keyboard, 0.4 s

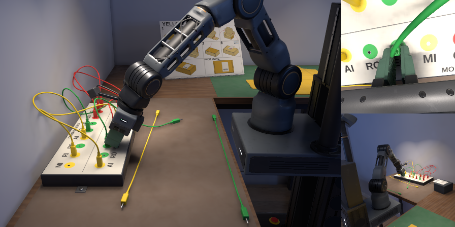R -154 386 720, -46 89 -1, 0 1 100, 12. Base. Camera 442, 0 40 92, 100 0 0

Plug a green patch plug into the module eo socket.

> d8 r20 w1 z16
